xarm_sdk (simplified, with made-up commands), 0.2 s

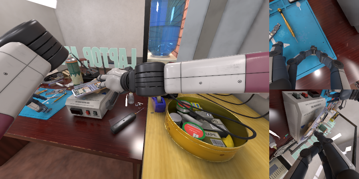R 621 264 1010, 40 85 -36, -49 52 69, 0, tips 0 24 137, 23 9 155, 0 32 156, -23 9 155. L 523 615 845, 42 -12 -90, -35 -94 -3, 9, tips 0 13 145, 23 -89 140, 0 -14 147, -23 -89 139. Camera 328 31 1181, 82 30 -49, 35 -94 0
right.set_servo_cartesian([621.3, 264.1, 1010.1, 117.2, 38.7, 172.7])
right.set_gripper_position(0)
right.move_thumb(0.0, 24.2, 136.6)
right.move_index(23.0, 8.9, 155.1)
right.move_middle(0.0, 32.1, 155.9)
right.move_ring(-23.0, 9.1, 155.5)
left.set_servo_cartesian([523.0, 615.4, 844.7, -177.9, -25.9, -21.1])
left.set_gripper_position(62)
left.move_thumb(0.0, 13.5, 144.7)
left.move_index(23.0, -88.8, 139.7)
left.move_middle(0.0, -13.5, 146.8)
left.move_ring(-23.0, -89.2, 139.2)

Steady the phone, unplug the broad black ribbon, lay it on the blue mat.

right.set_servo_cartesian([621.2, 264.0, 1010.4, 117.2, 38.7, 172.6])
right.move_thumb(0.0, 29.8, 131.0)
right.move_index(23.0, 9.1, 155.0)
right.move_middle(0.0, 22.1, 155.9)
right.move_ring(-23.0, 8.6, 155.1)
left.set_servo_cartesian([523.9, 615.6, 843.8, -177.8, -25.9, -21.2])
left.set_gripper_position(162)
left.move_thumb(0.0, 24.5, 144.6)
left.move_index(23.0, -99.8, 131.7)
left.move_middle(0.0, -22.5, 145.9)
left.move_ring(-23.0, -102.3, 129.2)
